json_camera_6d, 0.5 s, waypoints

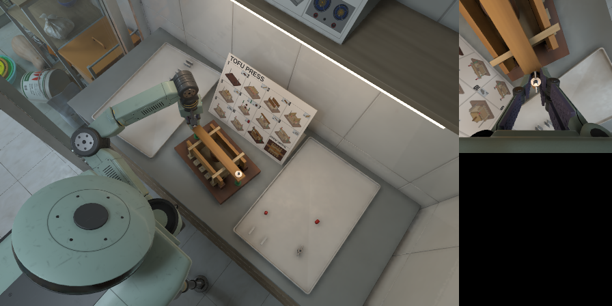R -141 -124 1191, 0 39 92, -98 20 -8, 16. Base. Camera 1212, 1 -39 -92
{"arm": {"position": [-0.141, -0.124, 1.191], "rotation": [0.216, 0.899, -0.380, -0.976, 0.198, -0.084], "gripper": 0.016}, "base": [0.000, 0.000, 0.000]}

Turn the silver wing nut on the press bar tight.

{"arm": {"position": [-0.141, -0.123, 1.192], "rotation": [-0.069, 0.920, -0.386, -0.998, -0.064, 0.028], "gripper": 0.042}, "base": [0.000, 0.000, 0.000]}
